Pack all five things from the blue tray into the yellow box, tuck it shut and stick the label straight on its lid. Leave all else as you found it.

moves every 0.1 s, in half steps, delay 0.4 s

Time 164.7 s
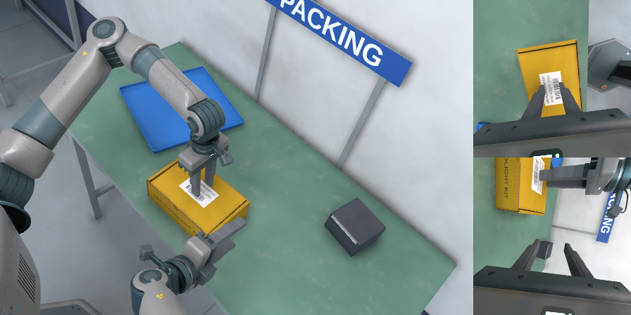C550 R524710367562535570523406526064e507647249 L501729411504600497432500427038e437660469

L443448549488500487500
L461466530
hold
hold
L498496499
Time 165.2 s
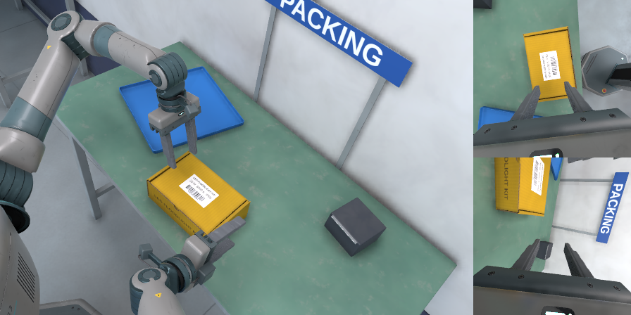C550 R523710367562535570523406526064e507647249 L486715425516597485432500427064e409667481

R498498499
hold
hold
hold
hold
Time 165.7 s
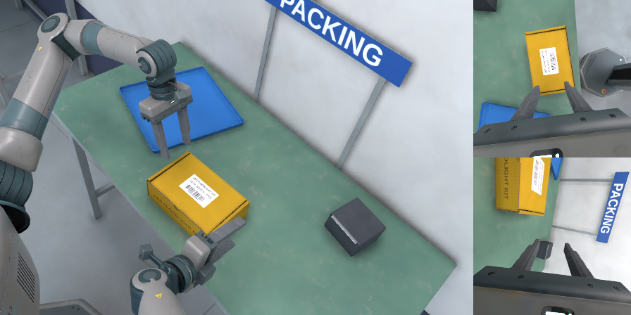C550 R523710367562535570523406526064e507647249 L483712428519597482432500427064e402671483

hold
hold
hold
hold
hold
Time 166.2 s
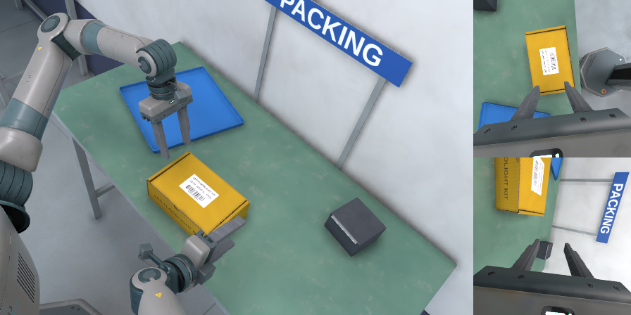C550 R523710368562535570523406526064e507647249 L483712428519597482432500427064e402671483

hold
hold
hold
hold
hold
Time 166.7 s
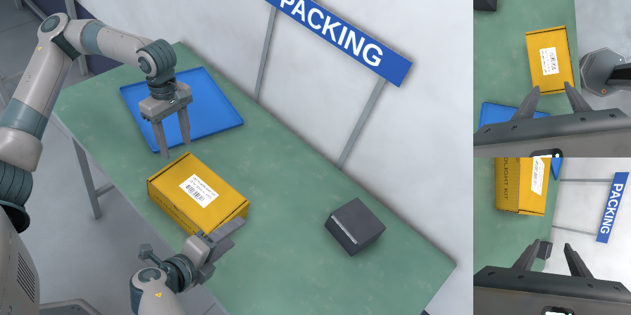C550 R523710368562535570523406526064e507647249 L483712428519597482432500427064e402671483

done
